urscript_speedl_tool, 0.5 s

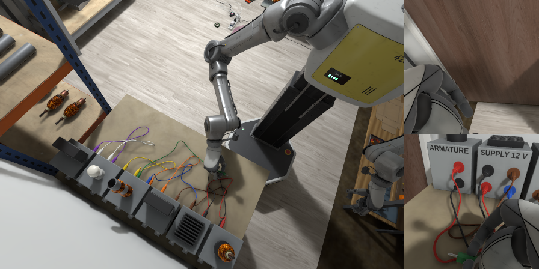R 159 894 201, 46 85 -27, -50 0 -86, 0, tips 18 40 122, 20 61 123, 7 48 69, -11 45 61. L 711 872 78, -21 98 -2, -11 0 99, 13, tips 16 -30 122, 18 -71 124, 7 -47 80, -11 -43 71. Base. Camera 1720, 7 92 39, 100 -8 0

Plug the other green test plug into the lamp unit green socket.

speedl(in_tool([-0.057, 0.053, -0.201, -0.34, -0.03, 0.53]), a=5) # right
rq_move(255) # right
set_thumb([0.000, 0.000, 0.000]) # right
set_index([0.000, 0.000, 0.000]) # right
set_middle([0.000, 0.000, 0.000]) # right
set_ring([0.000, 0.002, -0.001]) # right
speedl(in_tool([0.000, 0.000, 0.000, 0.00, 0.00, 0.00]), a=5) # left
rq_move(222) # left
set_thumb([0.000, 0.000, 0.000]) # left
set_index([0.000, 0.000, 0.000]) # left
set_middle([0.000, 0.000, 0.000]) # left
set_ring([0.000, 0.000, 0.000]) # left
set_base([0.000, 0.000, 0.000])
